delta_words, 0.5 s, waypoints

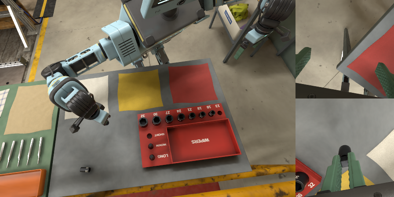R -242 651 189, 2 100 1, -91 2 42, 12. L 437 573 498, 0 100 0, -84 0 -55, 110. Base. Camera 775, -5 91 41, 100 6 0

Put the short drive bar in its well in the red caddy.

R right 139 down 3 near 58 cw 14 tipleft 1 close 3 L right 0 B500500500
